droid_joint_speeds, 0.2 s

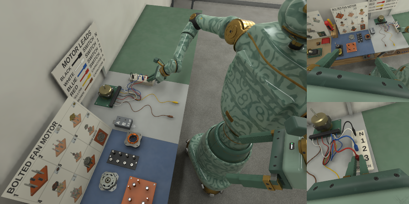R joints 24 75 -60 118 22 -75 123, 427 -448 52, 64 -38 -67, -50 -87 1, 10. L joints 89 69 -33 130 -114 111 -27, 392 245 480, 55 -40 -73, -75 -62 -22, 110. Torso joints 354. Base. Camera 614 317 883, -15 -57 -81, -96 29 -2

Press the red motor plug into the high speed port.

[-0.01, 0.00, 0.00, -0.02, -0.02, 0.02, 0.00, 0.81, 0.00, -0.01, -0.01, 0.00, -0.01, 0.00, 0.00, 0.00, 0.000, 0.000, 0.000, 0.00]
